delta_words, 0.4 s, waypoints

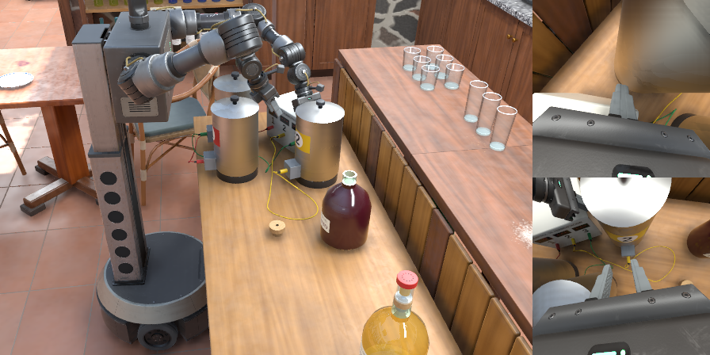R 32 868 1706, 42 88 21, 50 -3 -86, 33. L 188 1022 1873, 30 84 -45, -83 -1 -56, 0. Base. Camera 1180, 0 56 83, 100 0 0

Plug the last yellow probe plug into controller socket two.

R left 3 up 2 away 2 tipaway 0 L left 26 down 1 away 13 cw 3 B500500500
